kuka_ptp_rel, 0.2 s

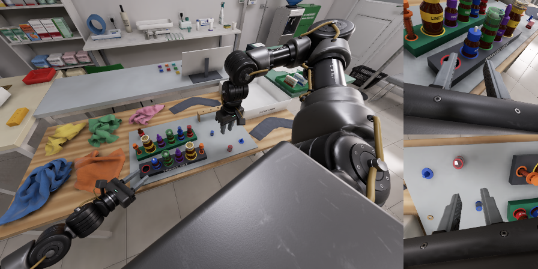R joints 113 61 -119 132 -77 3 164, 380 -382 159, 0 0 -100, 9 100 0, 31. L joints 49 44 -95 116 5 -11 -130, 447 32 77, 37 -88 -31, -92 -38 0, 42. Torso joints 696. Base. Head -36 51. Camera 111 -45 636, 51 -37 -78, -59 -81 0

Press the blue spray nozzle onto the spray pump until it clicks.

R: PTP_REL {A1 2.08, A2 9.55, A3 -0.20, A4 -2.20, A5 -4.06, A6 -0.07, A7 -1.57}
L: PTP_REL {A1 -0.03, A2 0.04, A3 -0.01, A4 0.11, A5 0.04, A6 -0.06, A7 -0.07}
